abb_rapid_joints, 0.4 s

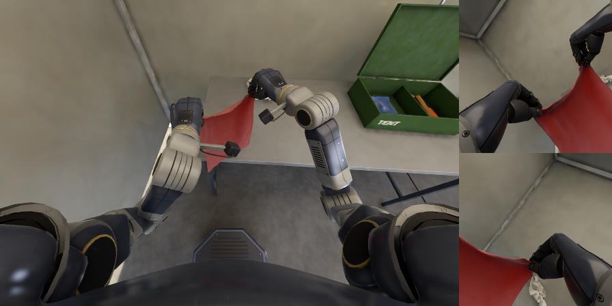R joints 36 41 -48 115 32 -59 9, 558 -76 363, 57 30 -77, 68 36 64, 0, tips 16 41 125, 20 52 126, 4 49 127, -13 47 121, -27 49 109. L joints 8 27 -54 137 -35 -96 34, 444 93 361, 64 4 -77, -76 -5 -64, 0, tips 15 -43 126, 21 -55 126, 4 -52 128, -12 -47 122, -28 -49 109. Torso joints 621. Base. Head 0 57. Camera 103 2 688, 54 0 -84, 0 -100 0
T_ROB_R: MoveAbsJ [35.6,40.7,-47.9,114.9,31.5,-59.5,8.7], vmax, fine, tool0;
T_ROB_R: g_MoveTo 0.0;
T_ROB_R: Set_thumb [15.7,40.8,124.9];
T_ROB_R: Set_index [19.9,52.2,125.8];
T_ROB_R: Set_middle [4.2,49.2,126.7];
T_ROB_R: Set_ring [-12.9,46.8,121.2];
T_ROB_R: Set_little [-27.5,49.1,109.2];
T_ROB_L: MoveAbsJ [8.4,27.1,-53.6,136.7,-34.9,-96.5,33.6], vmax, fine, tool0;
T_ROB_L: g_MoveTo 0.0;
T_ROB_L: Set_thumb [14.9,-42.6,125.6];
T_ROB_L: Set_index [21.3,-54.6,126.4];
T_ROB_L: Set_middle [3.8,-51.9,127.8];
T_ROB_L: Set_ring [-12.4,-47.1,122.0];
T_ROB_L: Set_little [-28.0,-49.4,109.4];
Set_torso [620.7];
Set_base [0.0,0.0,0.0];
Set_head [0.0,57.1];

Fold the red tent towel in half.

T_ROB_R: MoveAbsJ [35.7,40.7,-47.9,114.8,31.7,-59.4,8.5], vmax, fine, tool0;
T_ROB_R: Set_thumb [17.5,61.6,116.5];
T_ROB_R: Set_index [19.6,40.2,121.8];
T_ROB_R: Set_middle [4.8,41.4,122.7];
T_ROB_R: Set_ring [-12.9,46.7,121.2];
T_ROB_R: Set_little [-27.9,49.8,109.1];
T_ROB_L: MoveAbsJ [8.3,27.4,-53.5,136.5,-34.8,-96.6,33.6], vmax, fine, tool0;
T_ROB_L: Set_thumb [17.1,-67.1,116.0];
T_ROB_L: Set_index [20.0,-40.9,121.1];
T_ROB_L: Set_middle [4.7,-41.7,121.9];
T_ROB_L: Set_ring [-12.5,-47.0,122.0];
T_ROB_L: Set_little [-27.9,-49.4,109.4];
Set_base [-8.8,-83.1,4.7];
Set_head [0.2,57.0];
